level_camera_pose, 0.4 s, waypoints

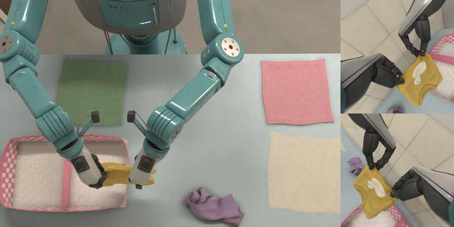R -193 969 63, 15 99 -4, 33 -9 -94, 0, tips 16 38 125, 20 52 126, 6 52 126. L -91 969 63, -15 99 -4, 34 9 94, 1, tips 16 -37 125, 21 -54 126, 2 -52 125. Base. Camera 2042, 0 97 23, 100 0 0
R452742266515599496533491406000t500500500i500500500m500500500 L477742266485599496534509594001t500500500i500500500m500500500 B500500500

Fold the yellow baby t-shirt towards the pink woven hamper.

R452742266514599497534492406000t503534483i499479489m499487493 L477742266486599496535508593000t504466483i498522489m502511494 B464610498
